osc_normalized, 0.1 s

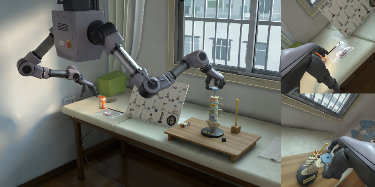R 545 -518 316, 4 4 -100, 83 -56 1, 18, tips 15 24 108, 23 68 110, 5 45 63, -12 43 55, -28 41 51. L 200 305 145, 0 0 -100, -100 0 0, 96, tips 15 12 123, 26 -105 124, 5 -106 125, -16 -106 122, -40 -102 103. Base. Camera -850 -1684 866, 57 76 -30, 80 -61 -1

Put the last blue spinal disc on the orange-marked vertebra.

[0.000, 0.000, -0.024, 0.000, 0.000, 0.000, 0.94, 0.000, 0.000, 0.000, 0.000, 0.000, 0.000, 0.000, 0.000, 0.000, 0.000, 0.000, 0.000, 0.000, 0.000, 0.000, 0.000, 0.000, 0.000, 0.000, 0.000, 0.000, -1.00, 0.000, 0.000, 0.000, 0.000, 0.000, 0.000, 0.000, 0.000, 0.000, 0.000, 0.000, 0.000, 0.000, 0.000, 0.000, 0.000, 0.000, 0.000]
